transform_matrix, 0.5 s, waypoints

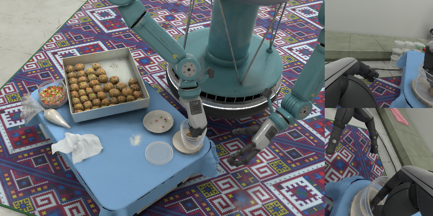R 423 -43 48, -13 -13 -98, 82 54 -18, 0, tips 15 38 124, 16 56 125, 6 43 71. L 428 90 32, 3 -76 -65, -100 -3 0, 96, tips 15 12 123, 21 -106 124, 4 -106 125. Camera 1102 39 851, -67 -18 -72, -28 96 2
right matrix: -0.552 0.823 -0.135 0.423 0.833 0.538 -0.129 -0.043 -0.033 -0.183 -0.983 0.048; gripper: 0.000; thumb: 0.015 0.038 0.124; index: 0.016 0.056 0.125; middle: 0.006 0.043 0.071
left matrix: 0.022 -0.999 0.025 0.428 -0.654 -0.034 -0.756 0.090 0.756 0.000 -0.654 0.032; gripper: 0.096; thumb: 0.015 0.012 0.123; index: 0.021 -0.106 0.124; middle: 0.004 -0.106 0.125

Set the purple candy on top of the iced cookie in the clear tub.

right matrix: -0.554 0.815 -0.168 0.422 0.831 0.528 -0.174 -0.045 -0.053 -0.236 -0.970 0.046; thumb: 0.016 0.038 0.124; index: 0.016 0.055 0.125; middle: 0.006 0.044 0.072
left matrix: 0.022 -0.999 0.025 0.428 -0.654 -0.034 -0.756 0.090 0.757 0.000 -0.654 0.032
